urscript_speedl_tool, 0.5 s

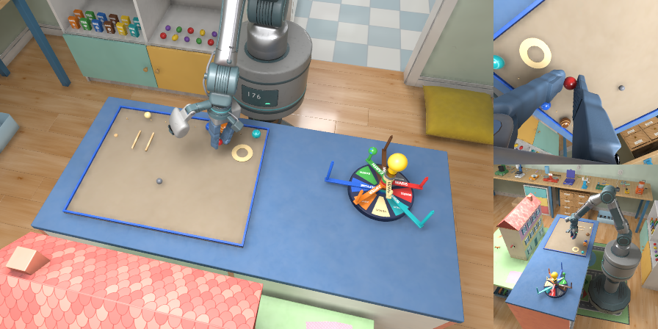R -106 888 680, -15 99 -7, -85 -17 -51, 19. Base. Camera 1009, -1 83 56, 100 1 0

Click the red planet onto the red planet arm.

speedl(in_tool([0.169, -0.160, -0.078, 0.01, 0.04, -0.24]), a=5)
rq_move(227)
set_base([0.000, 0.000, 0.000])
